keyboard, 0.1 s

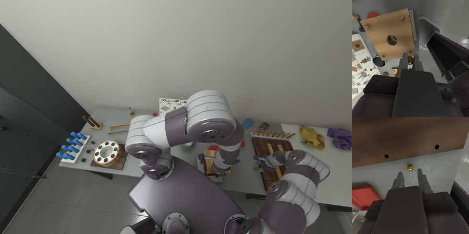R 589 906 208, 0 100 0, -11 0 -99, 38. L 198 664 149, 1 100 1, -36 1 -93, 16. Base. Head 39 54. Camera 964, 0 81 58, 100 0 0

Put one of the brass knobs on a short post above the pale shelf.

L> x16
